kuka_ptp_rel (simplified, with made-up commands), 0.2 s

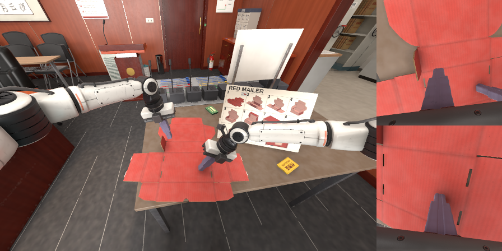R joints 82 42 -108 100 94 -45 56, 448 -89 16, 3 44 -90, -5 -90 -44, 0. L joints 92 16 -101 62 106 -73 40, 573 55 109, -1 -21 -98, -5 -98 21, 0. Torso joints 376. Base. Head -4 42. Camera 151 -6 552, 74 -5 -67, -7 -100 0

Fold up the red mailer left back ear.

R: GRIP(0.5)
L: PTP_REL {A1 -0.04, A2 -0.09, A3 0.01, A4 -0.15, A5 0.00, A6 0.00, A7 -0.06}
L: GRIP(0.4)
